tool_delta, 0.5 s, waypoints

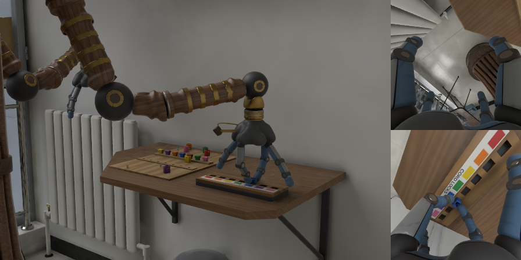R 175 384 1398, 0 100 0, 72 0 69, 20, tips 0 -18 179, 137 0 164, 0 21 180, -137 0 165. L -455 257 1986, 0 100 0, 88 0 -48, 195, tips 0 110 179, 110 0 179, 0 -110 179, -110 0 179. Camera 432, 0 17 99, 100 0 0

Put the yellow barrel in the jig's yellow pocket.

R506503482500500500511t500493500i508500495m500504499r491500493 L501500500
